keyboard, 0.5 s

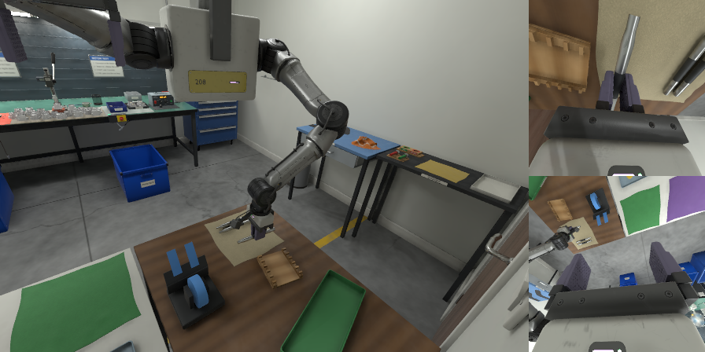R -241 28 334, 0 100 0, -88 0 -47, 94. L 26 578 628, 0 100 0, -53 0 85, 14. Base. Camera 644, 4 48 87, 100 -8 0

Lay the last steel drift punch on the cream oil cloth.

L> a56 f18 w70 q4 x14
